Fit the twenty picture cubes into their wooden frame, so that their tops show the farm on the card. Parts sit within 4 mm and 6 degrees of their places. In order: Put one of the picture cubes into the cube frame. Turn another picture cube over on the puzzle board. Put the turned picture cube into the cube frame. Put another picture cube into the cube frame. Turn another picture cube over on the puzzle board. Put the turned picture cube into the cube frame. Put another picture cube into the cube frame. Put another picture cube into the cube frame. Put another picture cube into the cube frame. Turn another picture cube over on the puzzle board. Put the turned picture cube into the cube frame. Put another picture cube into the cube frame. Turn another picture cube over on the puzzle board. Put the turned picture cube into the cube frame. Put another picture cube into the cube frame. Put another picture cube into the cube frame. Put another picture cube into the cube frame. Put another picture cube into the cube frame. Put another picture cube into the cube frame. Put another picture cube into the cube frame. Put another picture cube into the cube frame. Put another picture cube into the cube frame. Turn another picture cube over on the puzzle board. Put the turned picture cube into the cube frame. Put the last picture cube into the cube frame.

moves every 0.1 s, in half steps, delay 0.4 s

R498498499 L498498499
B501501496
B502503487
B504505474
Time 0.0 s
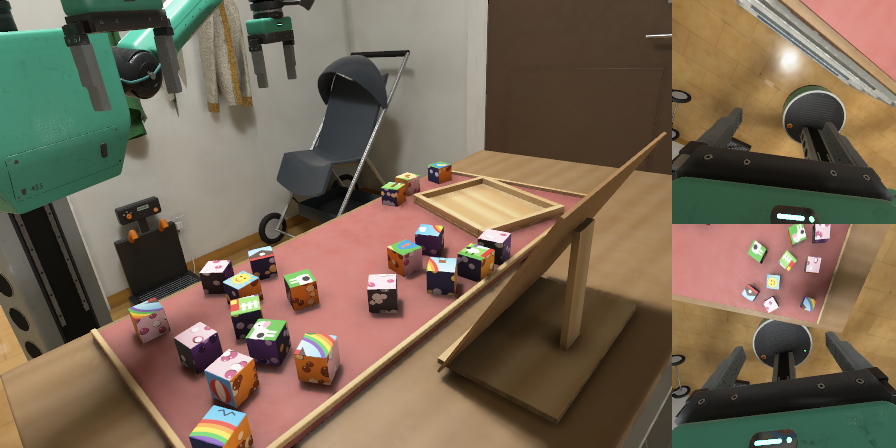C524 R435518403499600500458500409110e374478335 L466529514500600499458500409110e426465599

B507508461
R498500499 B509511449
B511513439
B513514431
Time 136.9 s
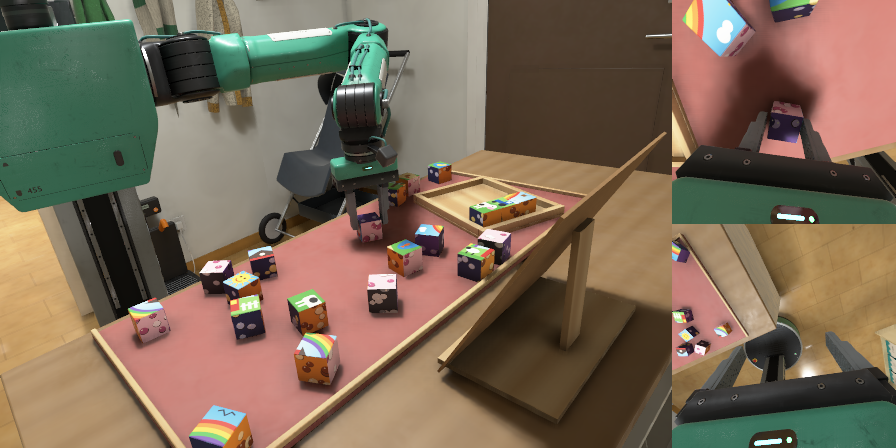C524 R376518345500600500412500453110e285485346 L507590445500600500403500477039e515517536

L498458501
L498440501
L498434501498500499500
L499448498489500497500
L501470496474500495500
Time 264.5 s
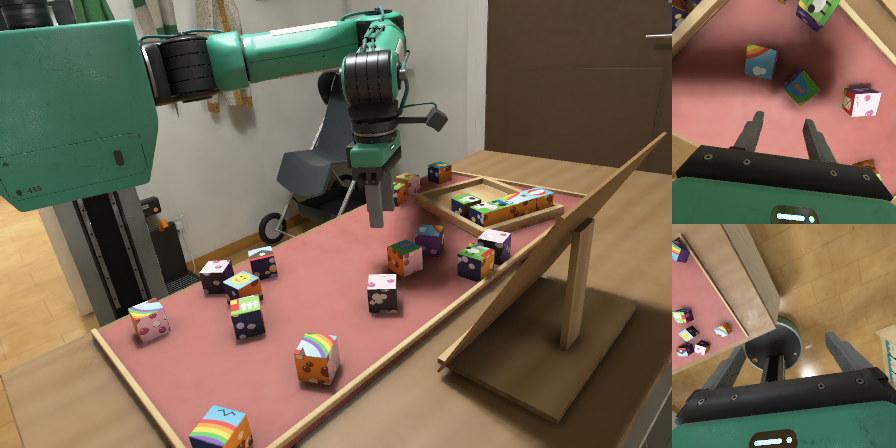C524 R376518345499600500412500453110e285483347 L505576415501600501452501412054e523511505

L396502425500554500500
L396508425500554500500
L401512428498552501500e467500387
L423512444498540501500
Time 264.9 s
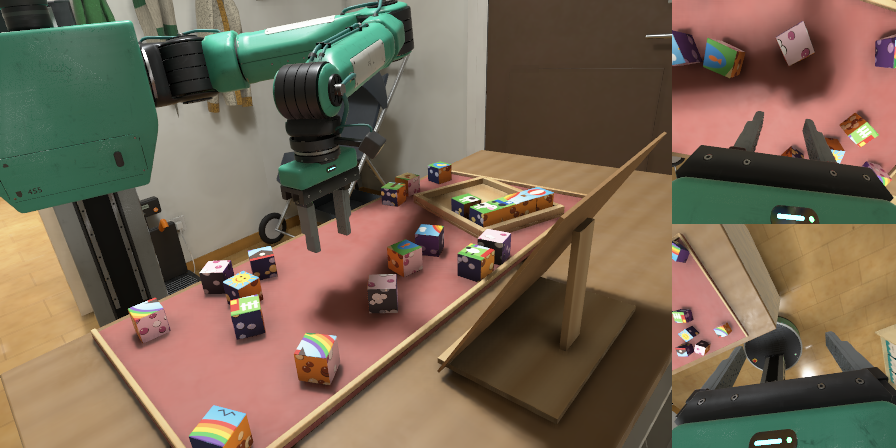C524 R376518345500600500412500453110e285484347 L483576398500600500421501438054e522509481

L449506464498526501500
L475502486501512502500
hold
L501498502
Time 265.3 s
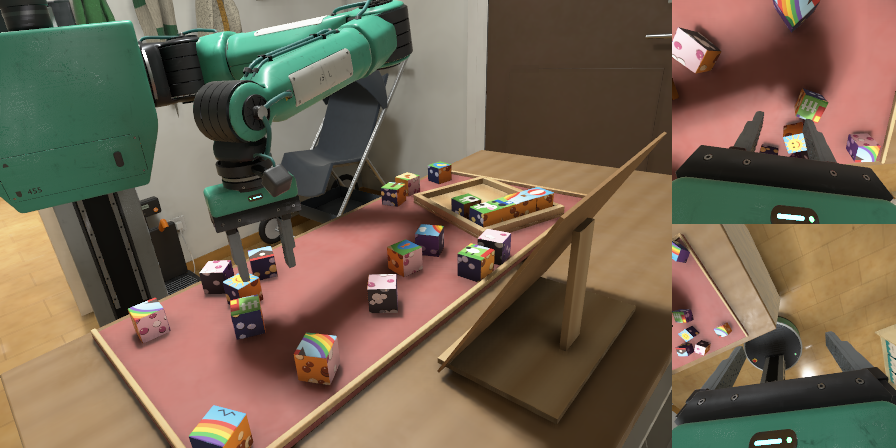C524 R376518345500600500412500453110e285484347 L464578383501600500405501470054e516509458

hold
hold
hold
L503498503
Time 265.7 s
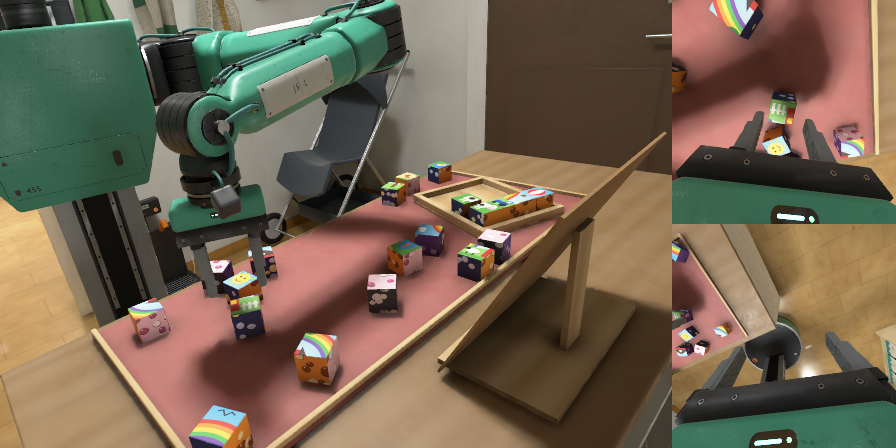C524 R376518345500600500412500453110e285484347 L461579381500600500403500475054e515509454

hold
hold
hold
L501518502
L502538501
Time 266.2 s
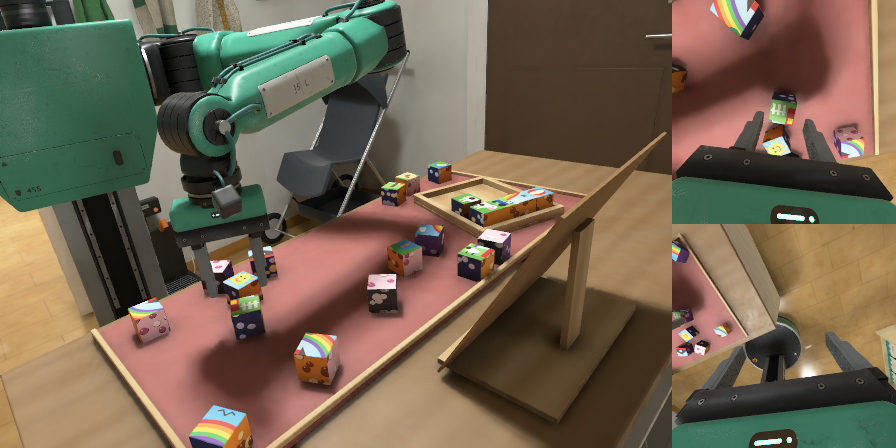C524 R376518345500600500412500453110e285484347 L461579381500600500403500475054e515509455

L502546501
L500540500
L499528502
L499514502498502499481
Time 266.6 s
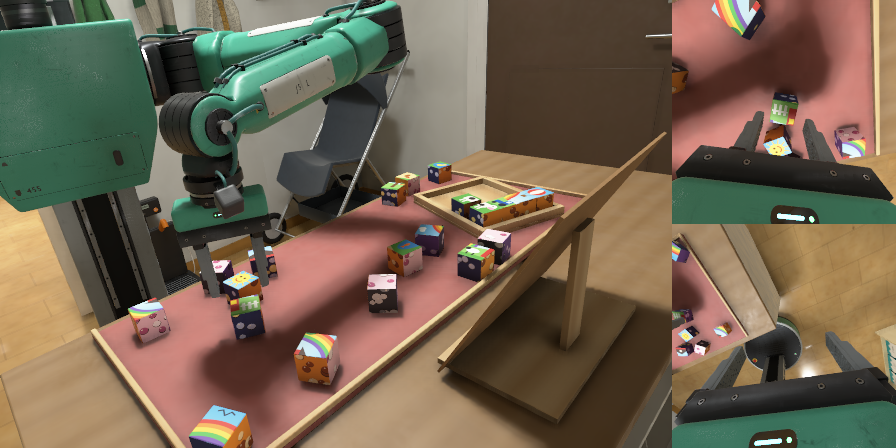C524 R376518345500600500412500453110e285484347 L461583381500600500403500475054e515511455

L501504502
L501500502500500500500
hold
L501498502
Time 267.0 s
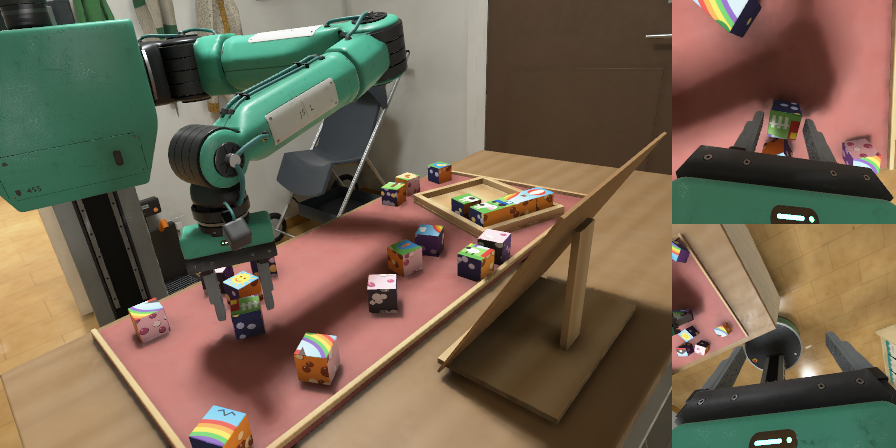C524 R376518345500600500412500453110e285484347 L462589381500600500403500475040e515515454

L499482502e500486500
L499460502e501474502
L501440502
L503432503
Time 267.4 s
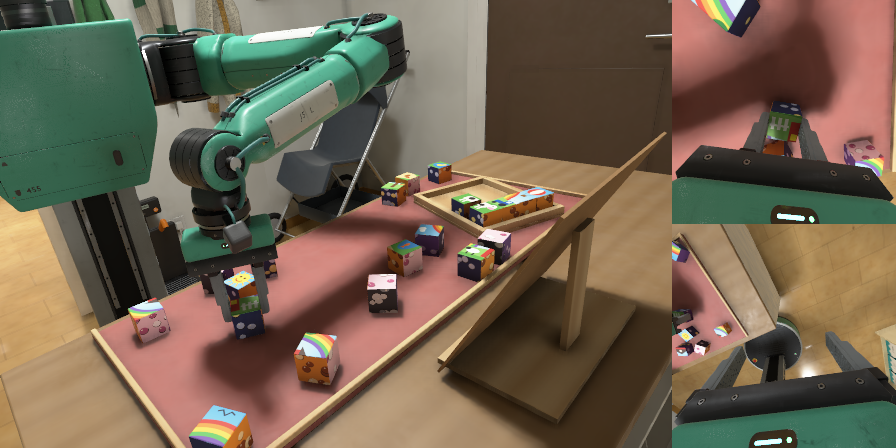C524 R376518345500600500412500453110e285484347 L462589381500600500403500475039e515515454

L516446514500506500500
L535464528500514500500
L570476551500528500500
L599482572500538500500e535500611
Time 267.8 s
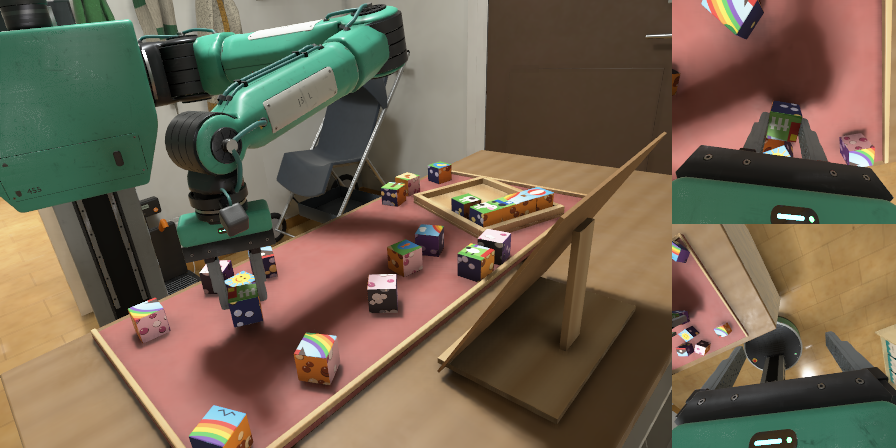C524 R376518345500600500412500453110e285484347 L462581381500600500403500475039e515509456

L611488586502544499500e529500623
L613492587502544499500e521506623
L610494584502544499500e512510619
L612498583502544499500e506510619
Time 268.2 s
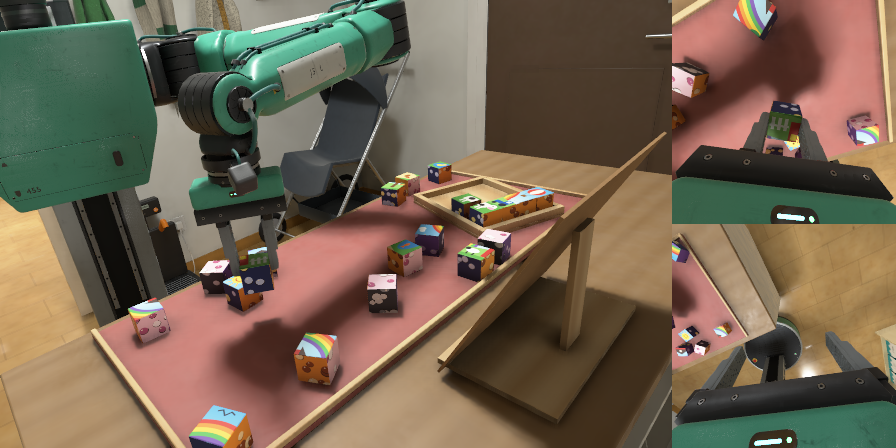C524 R376518345500600501412500453110e285484347 L475573391500600499400500493039e521508471

L612498583502544499500
L612496583502544499500
L610500584502546499500
L612498583502546499500
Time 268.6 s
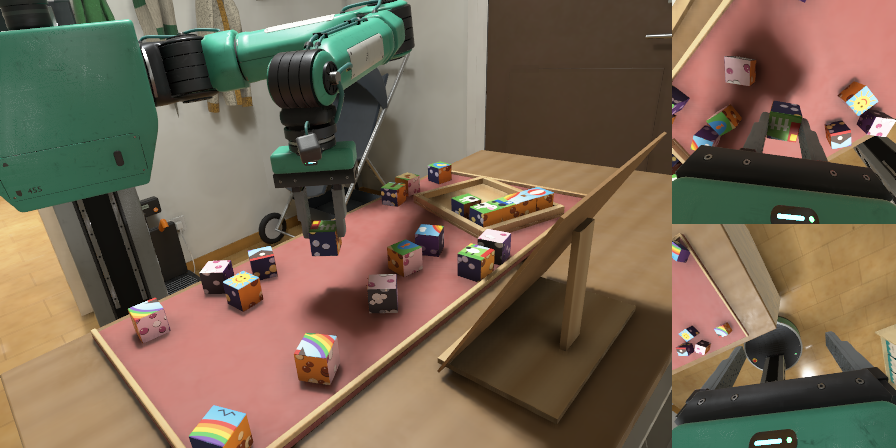C524 R376518345500600500412500453110e285485347 L499573409500600499403500525039e523510498

L612498583502546499500
L612496583500544500500
L611498581500544500500
L612502583501544498500
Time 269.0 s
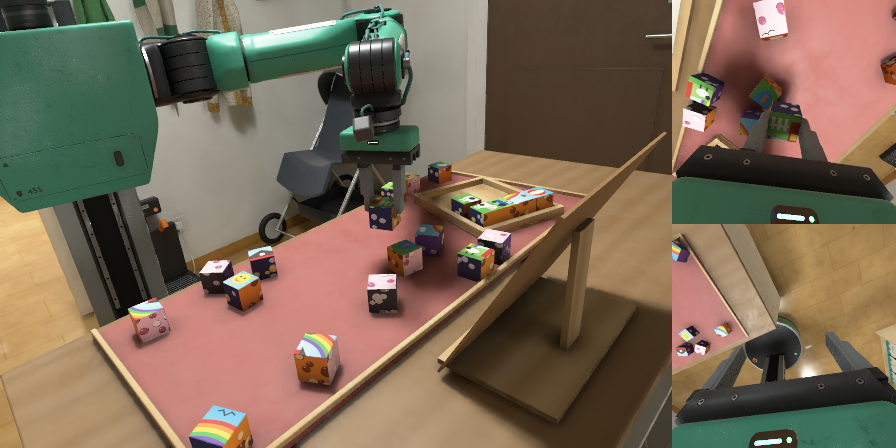C524 R376518345500600500412500453110e285484347 L522572426499600500416500555039e521513519

L610506582501546498500
L605508579500544500500
L581506561500534500500
L552502540499522498500
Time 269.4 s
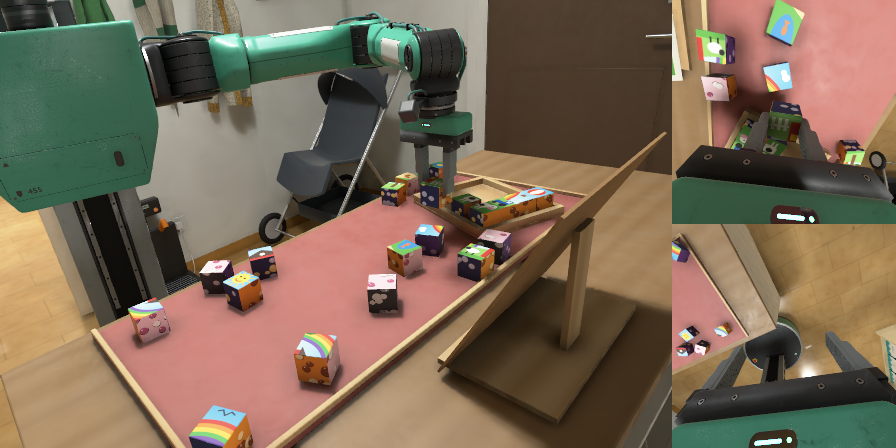C524 R376518346500600500412500453110e285484347 L543573442499600500435500576039e517516532

L524500518501512498500
hold
hold
hold
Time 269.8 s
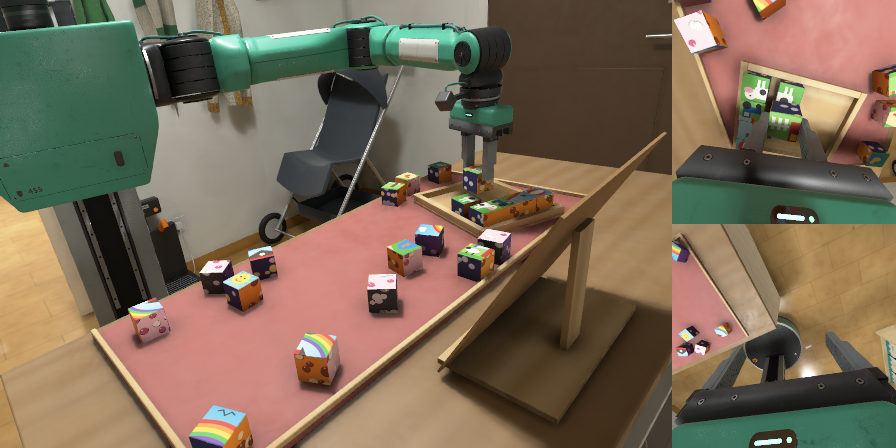C524 R376518346500600500412500453110e285484347 L564575458499600499459500591039e515516536

hold
hold
L496496499
L495496497
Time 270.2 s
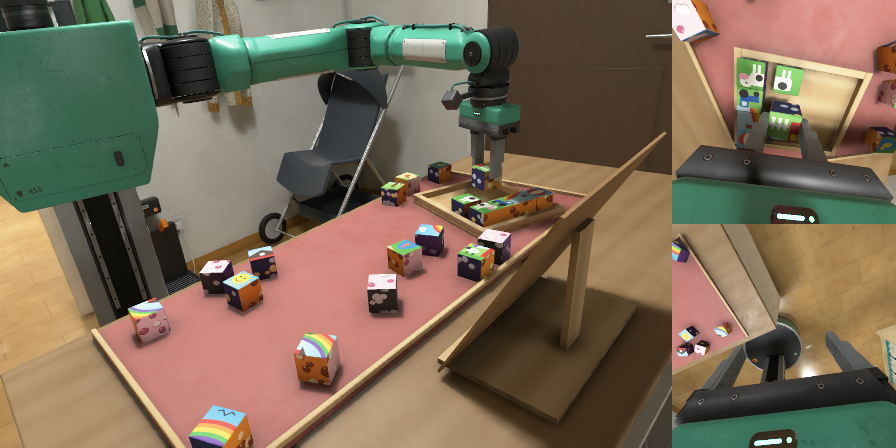C524 R376518345500600500412500453110e285484347 L565575458500600500461500592039e515517536

hold
hold
hold
L496518501
L498540501
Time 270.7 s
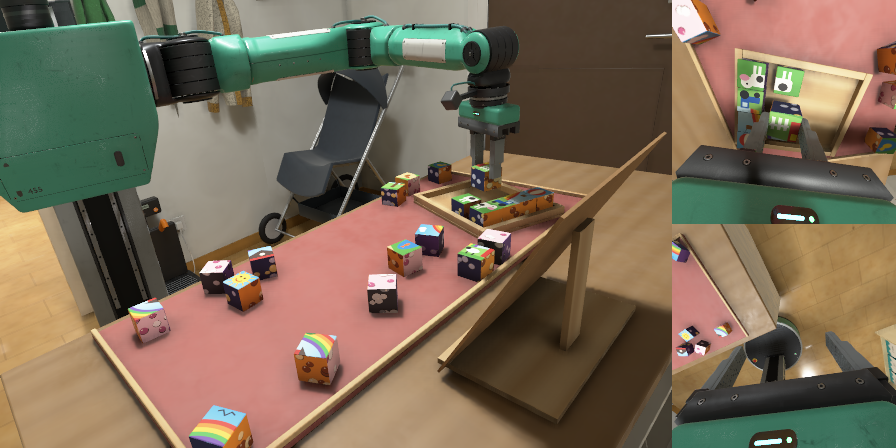C524 R376518345500600500412500453110e285484347 L564575458500600500461500592039e515516536

L498552501
L498546501
L493534498
L489520497
L491508496
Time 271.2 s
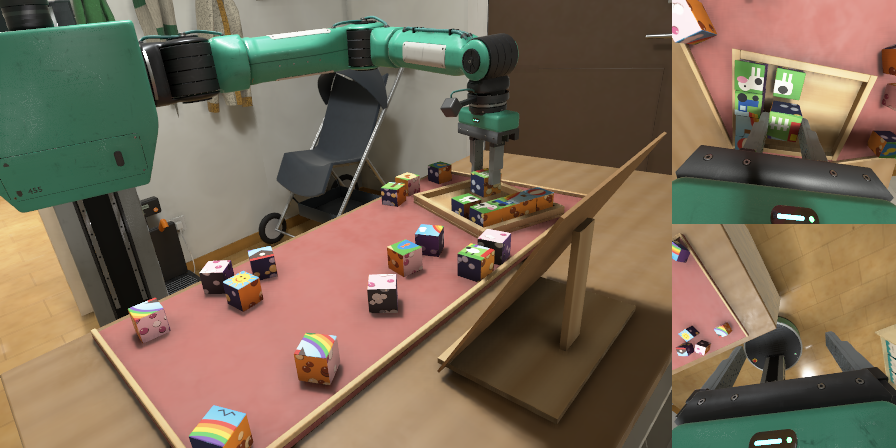C524 R376518345500600500412500453110e285484347 L565580458500600500461500592039e515517536

L493504498498500501510
L498500499498500501507
L498500499500500500500
hold
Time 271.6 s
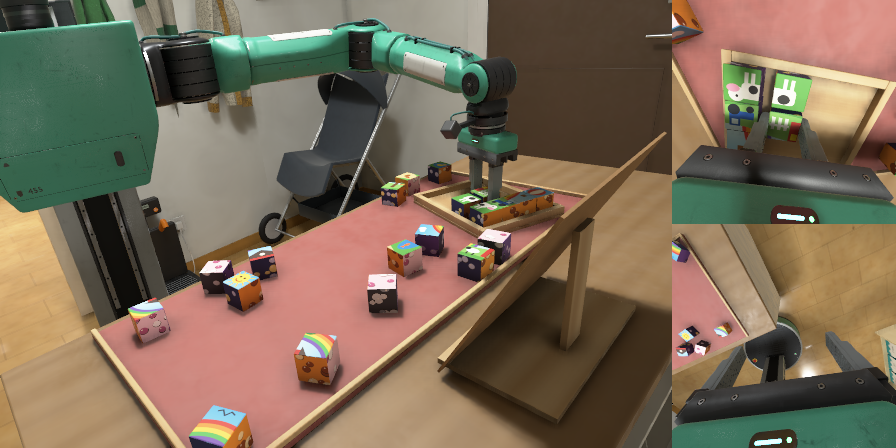C524 R376518345500600500412500453110e285484347 L563588457500600500460500592039e516517535

hold
hold
L497470503
L494446500
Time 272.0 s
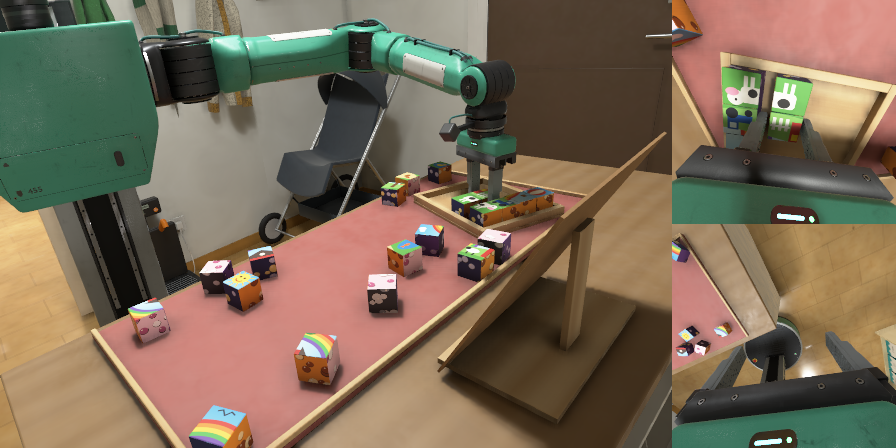C524 R376518345500600500412500453110e285484347 L563588457500600500460500592046e516517535

L479446491500506500500
L457462481500512500508
L423476461500520500500
L394482446500528500500
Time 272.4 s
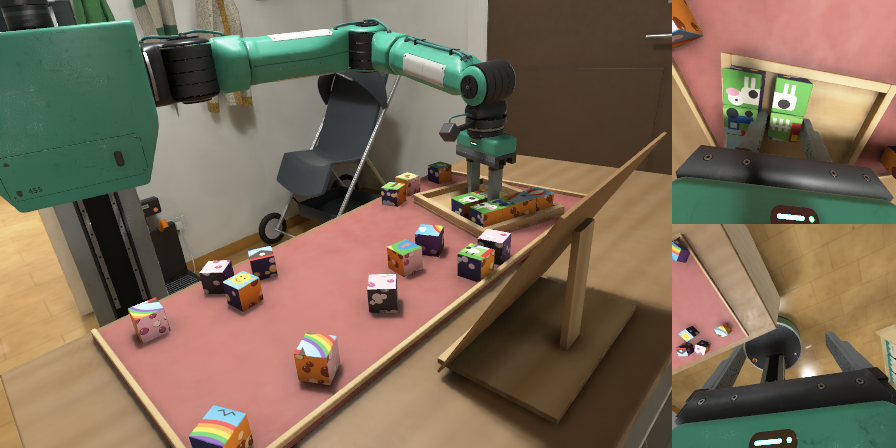C524 R376518345500600500412500453110e285484347 L563585457500600500460500592046e515517536

L375486439500534500500
L373488437500534500500
L373492437500534500500
L373496437501534502500
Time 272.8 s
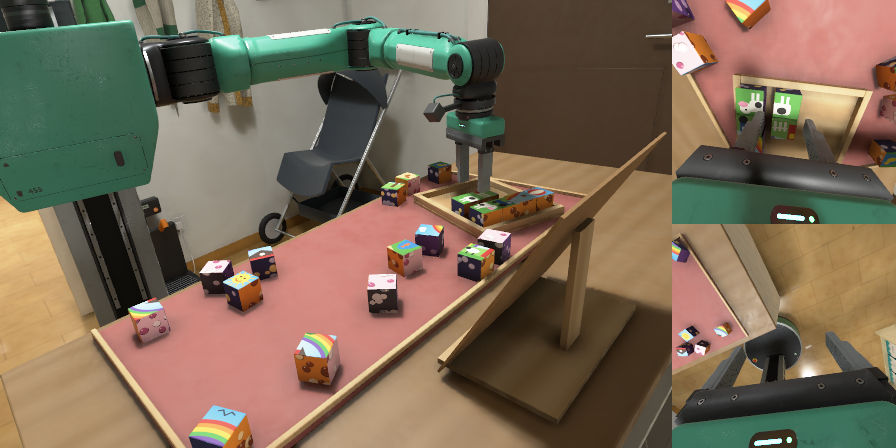C524 R376518346500600500412500453110e285484347 L552578451500600500471500596054e515517535

Re502500499 L373498437501536502500e521492434
L373498437499534502500
L373496437498534501500
L373498439500534500500
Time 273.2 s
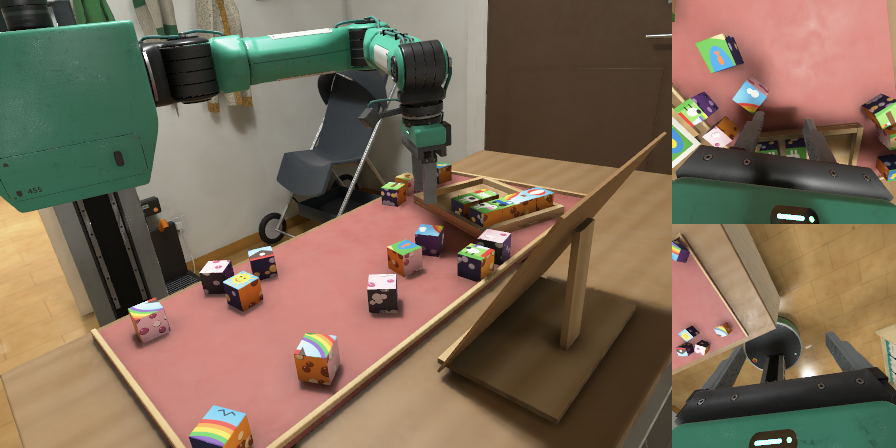C524 R376518345500600500412500453110e285484347 L523576436500600500498500600054e518517528

L375498437500534500500
L375498439501534502500e509494381
L373498439501534502500e503490375
L375498439499534502500e490492364
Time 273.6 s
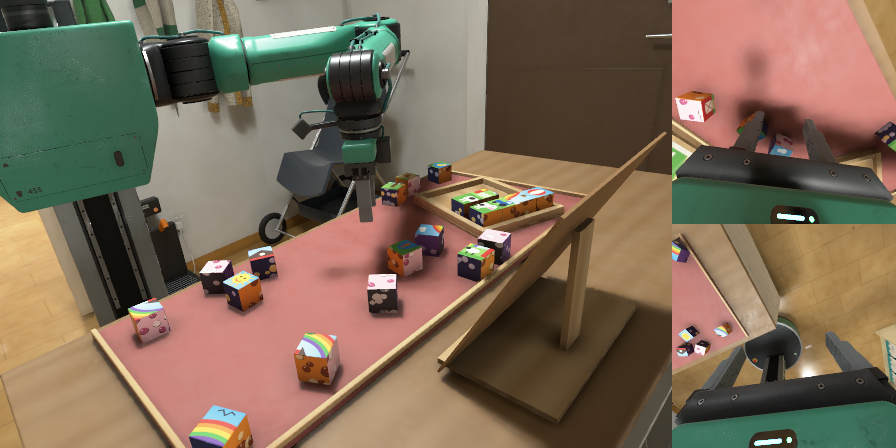C524 R376518345500600500412500453110e285484347 L497576422501600500523500597054e523516511

L373500437498534501500e483498362
L375498437498534501500e469500355
L375500439500534500500e458498356
L375506439501534502500
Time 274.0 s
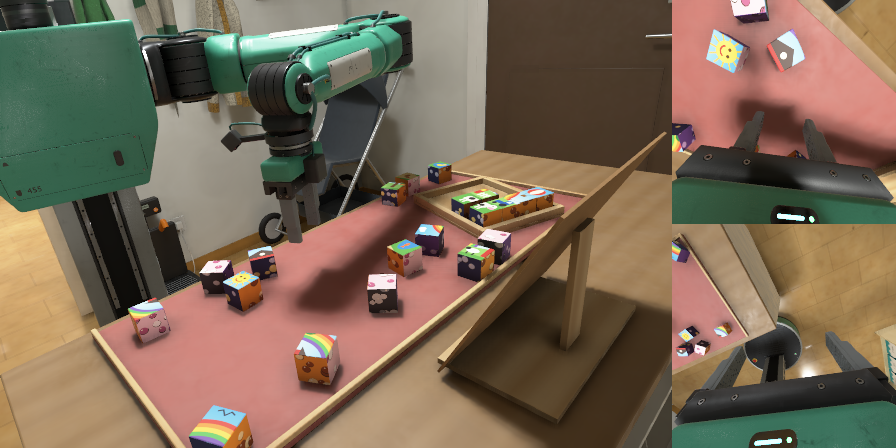C524 R376518345500600500412500453110e285484347 L475576410500600500543499590054e523514485

L375510439499534502500
L380510442499532502500
L409508456498526501500
L441506473498516501500e459504443
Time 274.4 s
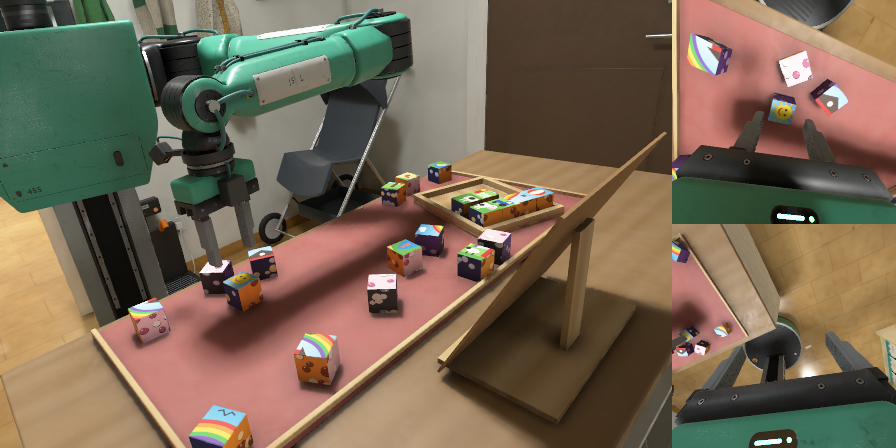C524 R376518345500600500412500453110e285484347 L446577395500600501566499575054e515514455

L473502487498508501500e478500473
L493500498e491498490
hold
hold
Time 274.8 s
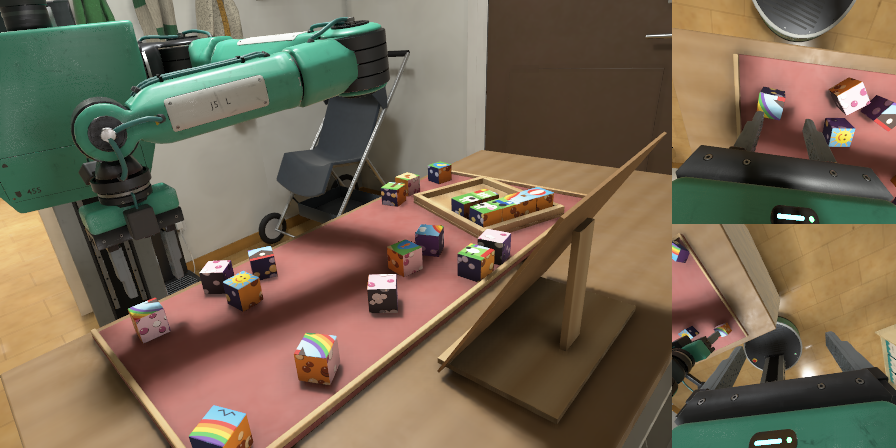C524 R376518345500600500412500453110e285484347 L426579385500600500579500561054e503516435

hold
hold
L503498503
hold
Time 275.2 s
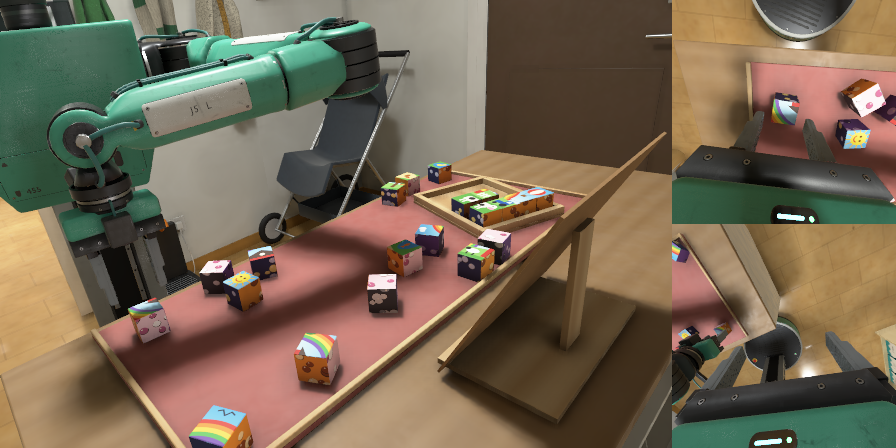C524 R376518345500600500412500453110e285484347 L425579384500600500580500560054e502515434

L503498503
hold
hold
hold
L499518502
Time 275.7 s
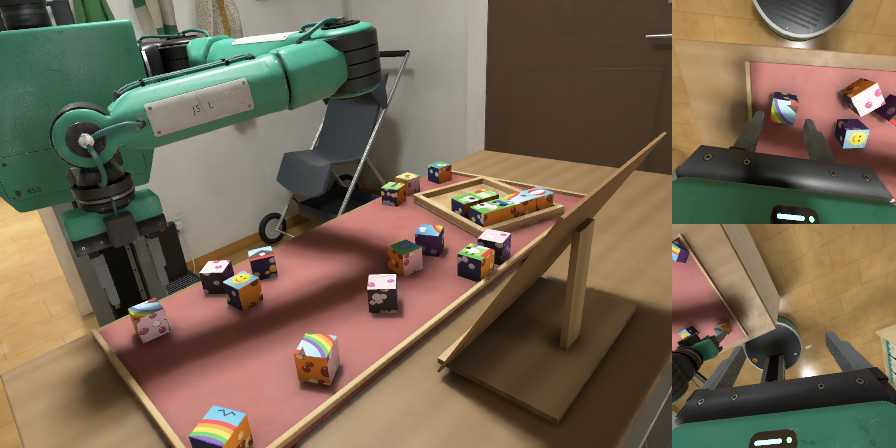C524 R376518345500600500412500453110e285484347 L425579385500600500580500560054e503515434

L496536501500498500500
L496542501
L498536501
L501528504
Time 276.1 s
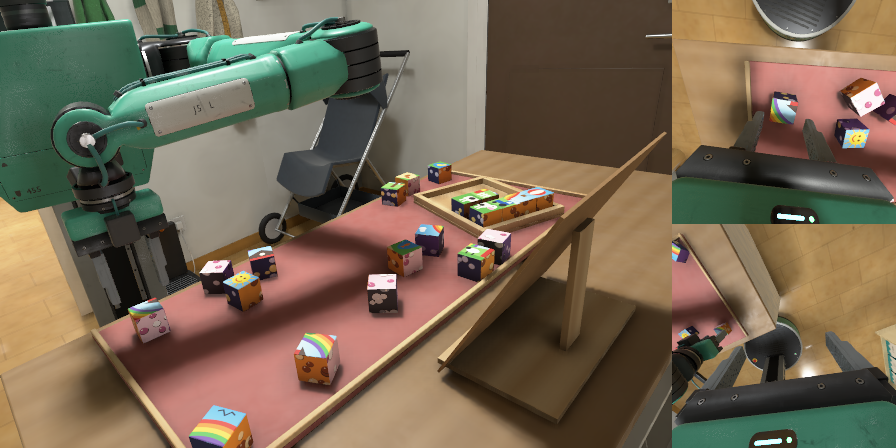C524 R376518345500600500412500453110e285484347 L425580385500600500580500560054e503516434

L501516504500500500481
L501506502
hold
hold
